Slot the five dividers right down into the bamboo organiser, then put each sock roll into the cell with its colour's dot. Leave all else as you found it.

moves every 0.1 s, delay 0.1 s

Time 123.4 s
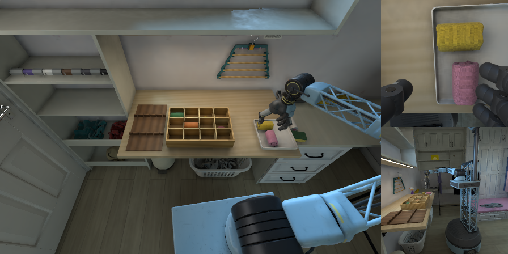C552 R615685405496600508600504494082t500446676i530552678m500551678r470552678e668603296

R521502495494493496500
R512501498496496498500
hold
hold
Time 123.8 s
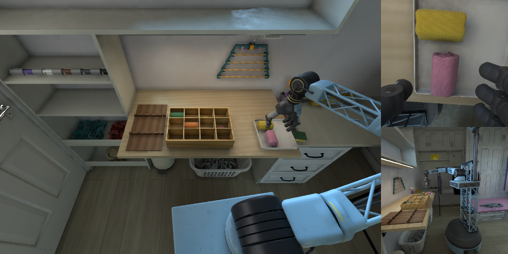C552 R623685403499600500600501502082t500446676i530552678m500551678r470552678e668601297

hold
R500501499
R500509496
R500518492500501499500t500506500i500497500m500497500r500497500
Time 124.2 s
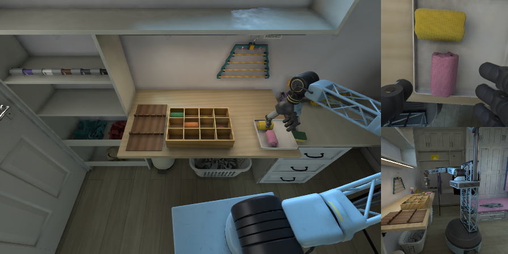C552 R623686402500600500600500502082t500446676i530552678m500551678r470552678e668601297

R499526489501502499500t500501500i500499500m500499500r500499500
R499531489501502500500t500503500i500498500m500498500r500498500e505518492
R500531492t500510499i500494500m500494499r500494499
R500528497t500502500i500499500m500499500r500499500
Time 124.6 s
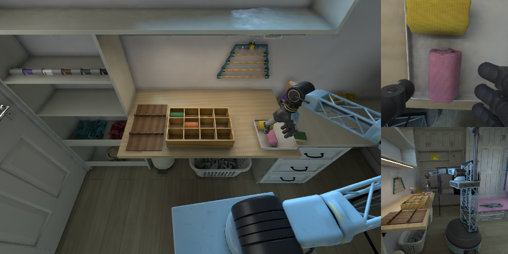C552 R623697398500600500600500500077t500449676i530550678m500550678r470550678e669605295

R499522499t500498500i500499500
R500516500i500501500r500501500
R500508500
hold
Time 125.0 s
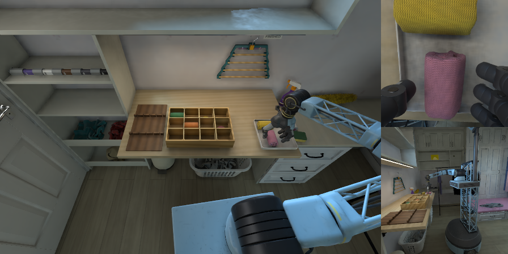C552 R623706398500600500600500500075t500450676i530548678m500549678r470548678e670611295

hold
R500500500
Rt500502500i500498500m500498500r500498500
Rt500505500i500495500m500495500r500495500
hold
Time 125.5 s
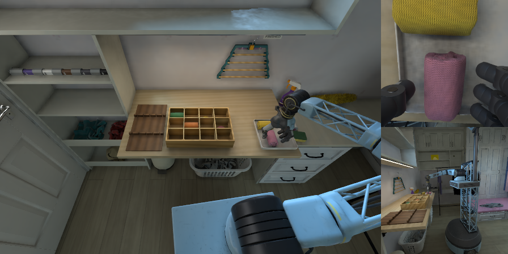C552 R623706398500600500600500500075t500450676i530547678m500548678r470547678e670611295

Rt500505500i500495500m500495500r500495500
Rt500505500i500495500m500495500r500495500
Rt500505500i500495500m500495500r500495500
Rt500505500i500495500m500494500r500495500
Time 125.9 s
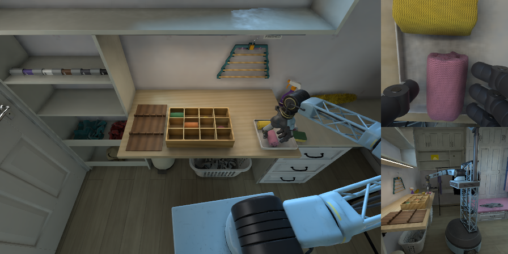C552 R623706398500600500600500500063t500455676i530541678m500542678r470541678e670611295

Rt500500499i500499500m500494500r500499500
Rt500506499i500498499m500497499r500497499
Rt500519496i500492498m500492498r500491498
Rt500530492i500485497m500487497r500486497
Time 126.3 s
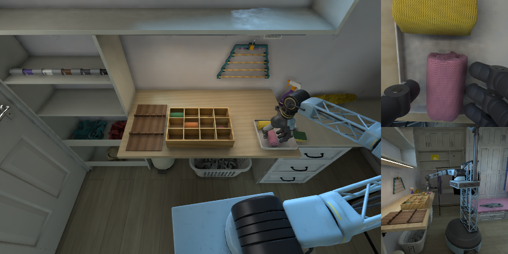C552 R623706398500600500600500500059t500457676i530539678m500539678r470539678e670611295

Rt500532490i500484497m500484496r500484497
R500498500t500531490i500482496m500481496r500482496
R500488500t500529491i500481496m500481496r500481496e500496498
R500475499t500528491i500481496m500481496r500481496e499489497
